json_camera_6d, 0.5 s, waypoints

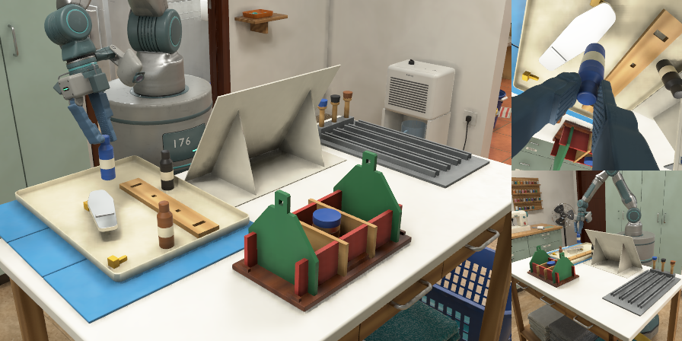R -325 -73 1296, 28 93 23, 55 -35 76, 19. Base. Camera 1513, -1 -91 -41
{"arm": {"position": [-0.325, -0.073, 1.296], "rotation": [-0.786, 0.086, 0.613, 0.553, -0.347, 0.758], "gripper": 0.019}, "base": [0.000, 0.000, 0.000]}

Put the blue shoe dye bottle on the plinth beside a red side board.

{"arm": {"position": [-0.135, -0.091, 1.246], "rotation": [-0.819, 0.114, 0.562, 0.492, -0.365, 0.791], "gripper": 0.000}, "base": [0.000, 0.000, 0.000]}
